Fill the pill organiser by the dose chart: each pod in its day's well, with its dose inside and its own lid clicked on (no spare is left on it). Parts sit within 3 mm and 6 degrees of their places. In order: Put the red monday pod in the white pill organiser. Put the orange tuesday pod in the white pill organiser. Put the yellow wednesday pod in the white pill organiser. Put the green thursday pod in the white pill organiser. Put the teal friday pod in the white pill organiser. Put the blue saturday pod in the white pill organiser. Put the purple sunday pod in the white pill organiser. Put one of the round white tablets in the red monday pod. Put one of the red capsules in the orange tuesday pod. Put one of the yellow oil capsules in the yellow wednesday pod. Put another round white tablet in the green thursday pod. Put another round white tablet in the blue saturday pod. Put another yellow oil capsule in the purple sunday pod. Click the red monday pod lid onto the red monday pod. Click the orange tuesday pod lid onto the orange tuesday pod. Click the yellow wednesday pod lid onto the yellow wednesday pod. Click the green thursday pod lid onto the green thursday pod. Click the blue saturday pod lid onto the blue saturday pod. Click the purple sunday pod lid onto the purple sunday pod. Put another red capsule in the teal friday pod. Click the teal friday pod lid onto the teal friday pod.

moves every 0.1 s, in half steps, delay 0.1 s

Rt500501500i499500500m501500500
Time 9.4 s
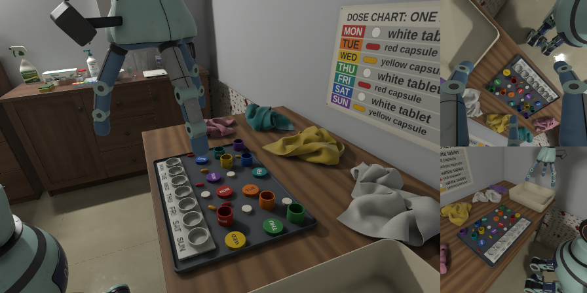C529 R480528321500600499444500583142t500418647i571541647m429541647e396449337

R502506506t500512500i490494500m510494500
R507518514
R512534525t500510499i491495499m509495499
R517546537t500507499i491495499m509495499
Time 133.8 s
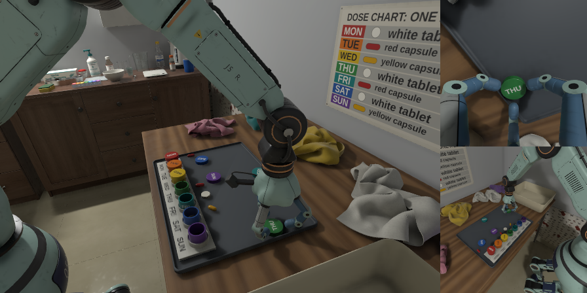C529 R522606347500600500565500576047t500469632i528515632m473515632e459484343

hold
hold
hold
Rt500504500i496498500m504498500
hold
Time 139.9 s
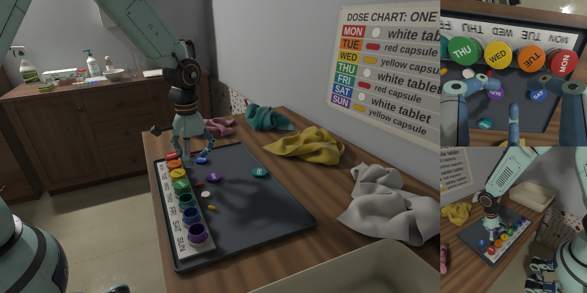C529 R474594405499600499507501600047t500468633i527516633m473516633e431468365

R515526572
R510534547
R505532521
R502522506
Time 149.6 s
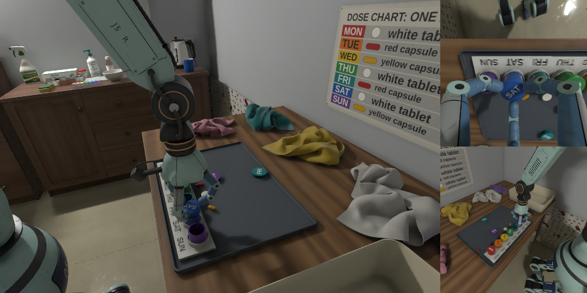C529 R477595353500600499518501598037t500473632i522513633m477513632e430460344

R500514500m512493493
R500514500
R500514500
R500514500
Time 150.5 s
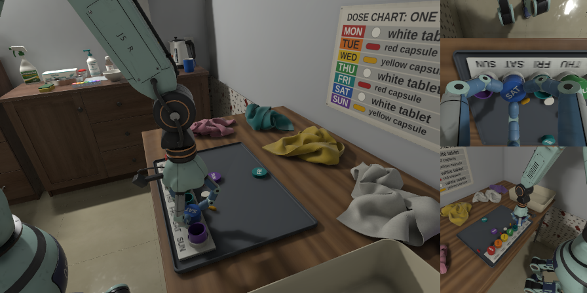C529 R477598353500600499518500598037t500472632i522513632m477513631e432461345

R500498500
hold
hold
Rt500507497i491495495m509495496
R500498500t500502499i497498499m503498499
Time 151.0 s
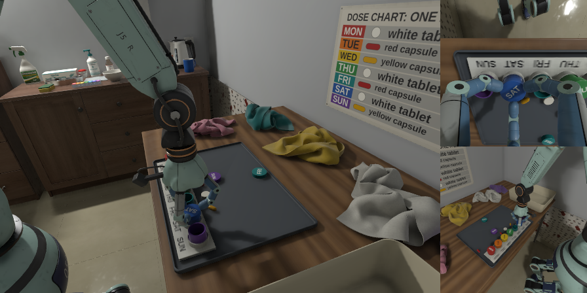C529 R477598353500600499518501598037t500472632i522513632m477513632e432461345

Rt500499500i501501500m499500500
R500496500t500496500i503502500m497502500
R500488500t500495500i504502500m496502500
R501480504t500497500i504502500m497502500
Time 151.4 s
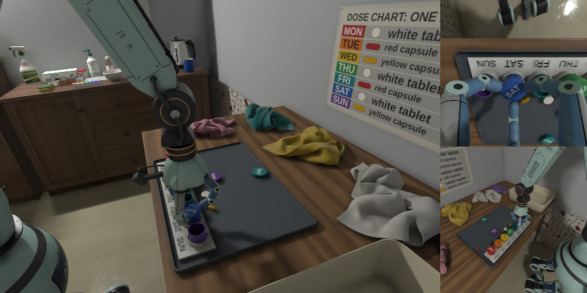C529 R477597353500600499518501598041t500470632i524514632m475514632e432461345

R508480526
R514486553500498500500
R521492578500496500500i501501500
R523498595
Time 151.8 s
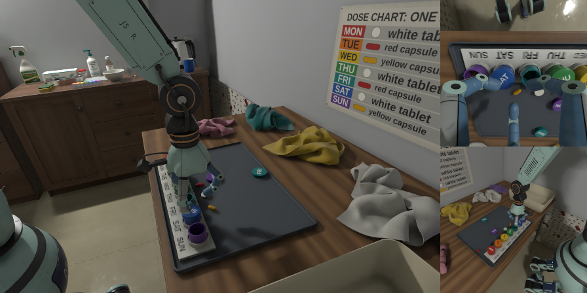C529 R480593364500600499517501599046t500468632i527515632m473515632e430461348

R524502597501496502500
R525504599
R525510599502498499500
R523518595502496499500
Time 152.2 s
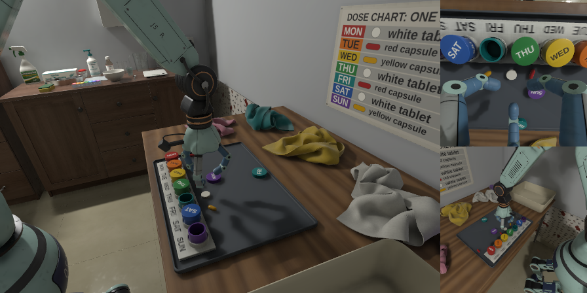C529 R485594383499600499515501599047t500468632i527516632m473515632e434465355

R516526571
R511534545
R506532523
R502522506
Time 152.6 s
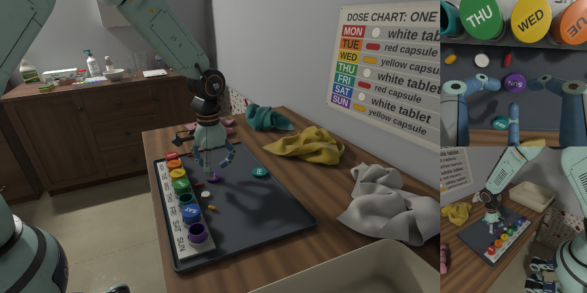C529 R488600396499600499514501599047t500468632i527516632m473515632e439473363

R500512500
hold
hold
hold
R500508500
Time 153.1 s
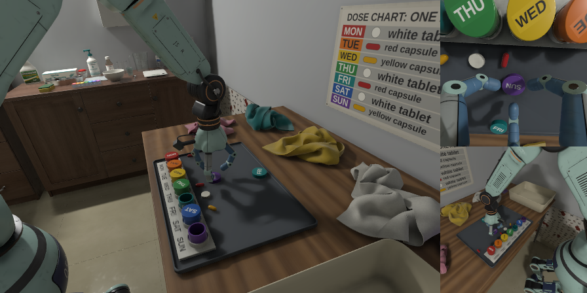C529 R488602397500600499514501599047t500468632i527516632m473515632e441474365

R500514500
R500516500
R502514499
R500510500
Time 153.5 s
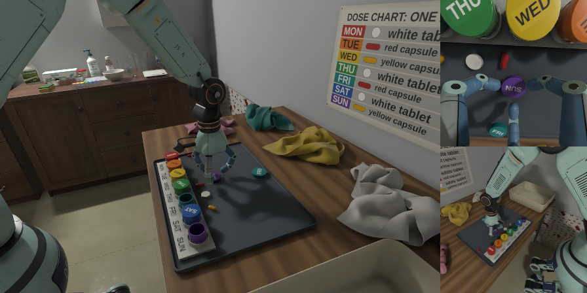C529 R488605397500600499514501599047t500468632i527516632m473515632e442476365

R500506500
hold
hold
hold
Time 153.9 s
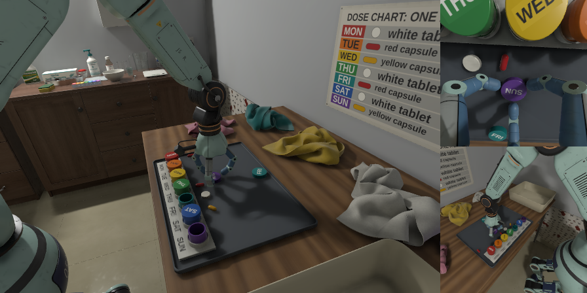C529 R488606397500600499514501599047t500468632i527516632m473515632e443477366

Rt500504500i496498500m504498500
hold
Ri496498500
Rt500506500i496497500m504498500
Ri496497500m504498500
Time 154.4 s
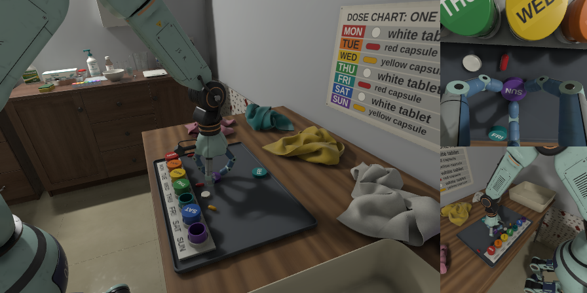C529 R488606397500600499514501599039t500472632i523514632m477513632e443477366

Rt500501500i499499500m501499500
Ri497498498m502498498
Rt500503497i494496496m505496496
R500494500
R500480500t500504498m506497497
R498464487500498500500i494497497
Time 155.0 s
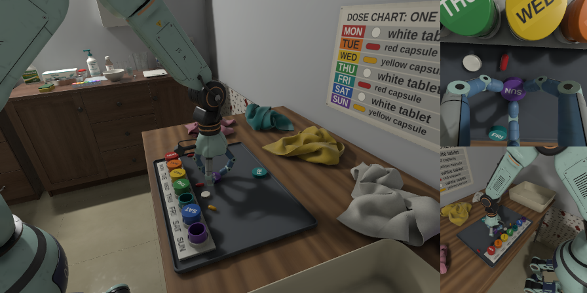C529 R488605397500600499514501599037t500473632i523513633m477513632e442475365

R495454465500494500500
R493454440500490500500
R490464417500490500500
R488476404500490500500
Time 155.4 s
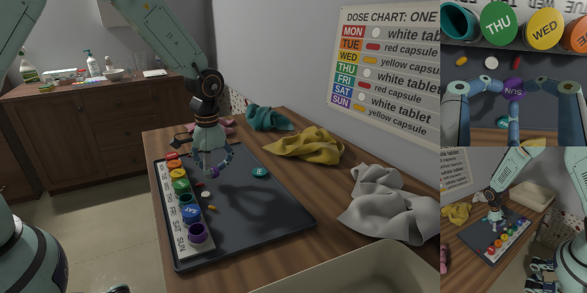C529 R487597389500600500509500600037t500473633i523513633m477513632e437469359

R489484401498490501500
R489490401498490501500
R489494401498490501500
R490496399497490499500
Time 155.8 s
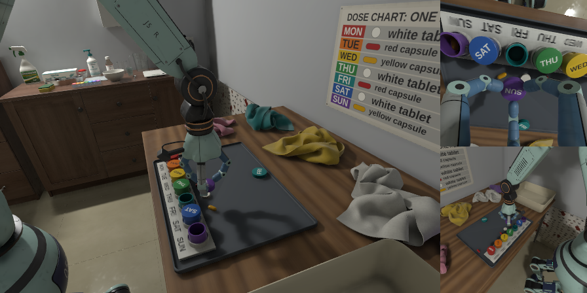C529 R485593368500600500502500600037t500473633i523513633m477513632e433463349

R490498399497490499500
R489500409498490501500
R491500426498494501500
R494506448497496499500
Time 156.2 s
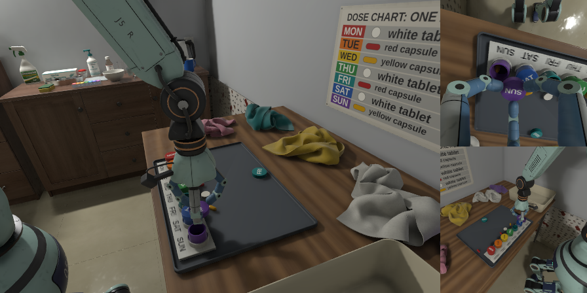C529 R482592347500600500494500600037t500473633i523513633m477513632e430460342

R498512479
R499512496
R500506500
hold
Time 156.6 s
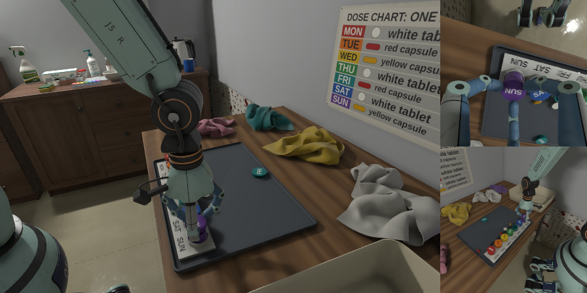C529 R481594340500600499492501600037t500473633i523513633m477513632e431460340

R501500502
hold
hold
R500506500t500505497i493496496m507497497
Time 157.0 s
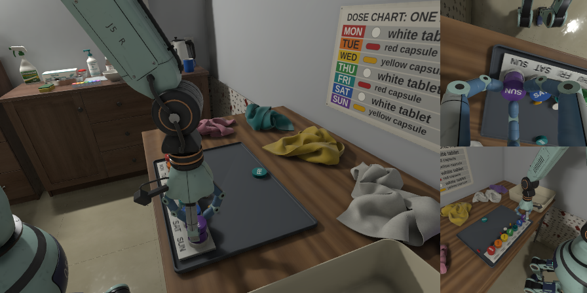C529 R481594340500600499492501600037t500473633i523513633m477513632e432460340

R501512502t500508496i489494494m510495495
R501514502t500509496m511494494
R501514502i488494493
R500514500
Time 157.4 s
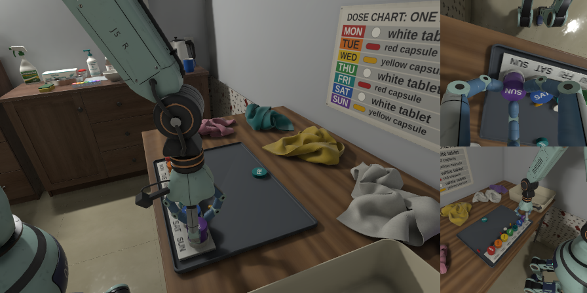C529 R481597340500600499492501600037t500473632i523513633m477513632e434461340

R500514500
R500516500
R500518500
hold
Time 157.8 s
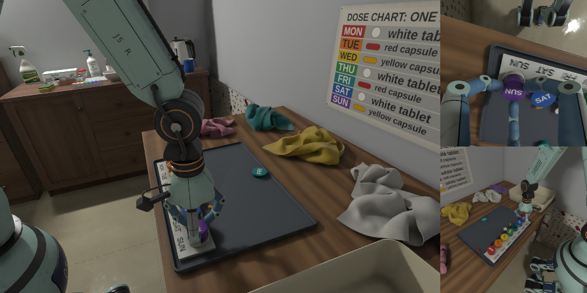C529 R481598340500600499492501600037t500473632i523513632m477513632e435462340

R500512500
R500506500
R500500500
R500500500
hold
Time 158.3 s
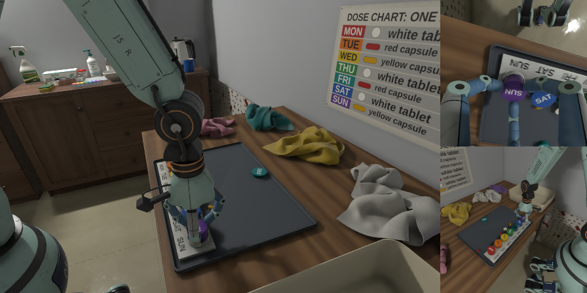C529 R481598340500600499492501600037t500473632i523513632m477513632e435462340

hold
R500500500t500504498i494496497m506497497
R500498500t500500499i500499500m501500500
Rt500498500i502501500m498501500
R502496499t500496500i504502500m496502500
R502488499
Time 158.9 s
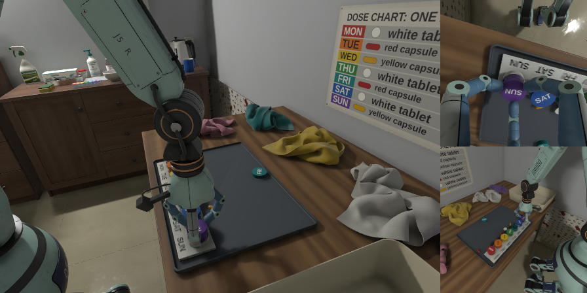C529 R481598340500600499492501600038t500472632i523513632m477513632e434462340

R499478503t500497500
R497470521i501501500
R496472541
R495482568501506502500
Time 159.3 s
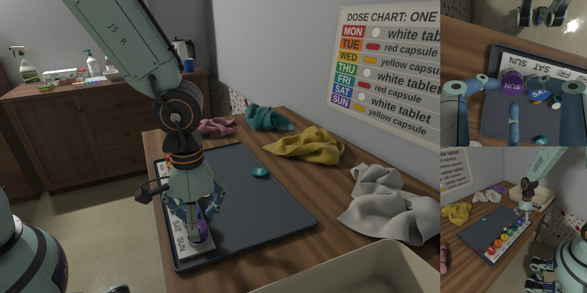C529 R481593342500600499492501600046t500469632i527515632m473515632e431460341

R494494588501510502500
R494500598500512500500
R493502601502512499500
R493504601503512501500
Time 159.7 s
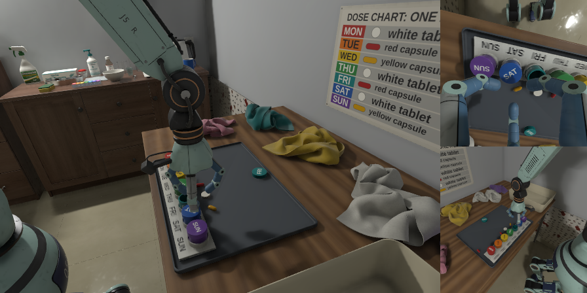C529 R480591360500600499499501600046t500468632i527516632m473515632e429460346

R494508598503512501500
R494514598503512501500
R494522591501512502500
R495538561501510502500
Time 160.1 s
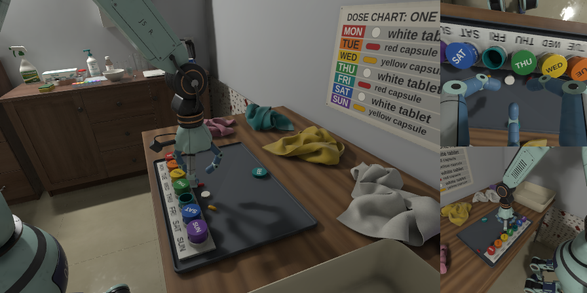C529 R479593382500600499508501600046t500468632i527516632m473515632e431463355

R497548528503506501500
R498540508
R498526501502502499500
R500512500
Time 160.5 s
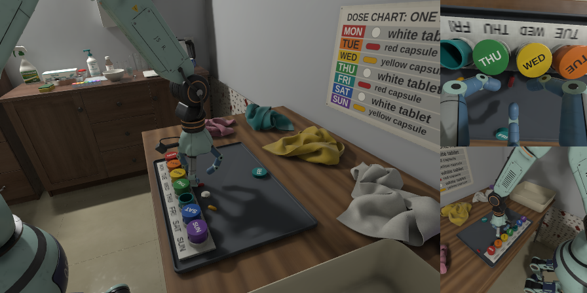C529 R478601390499600499513501599046t500468632i527516632m473515632e436469361

hold
hold
hold
R503500498500510500500t500511500i491495500m509495500
R507498496500522500500t500502500i497499499m502499499
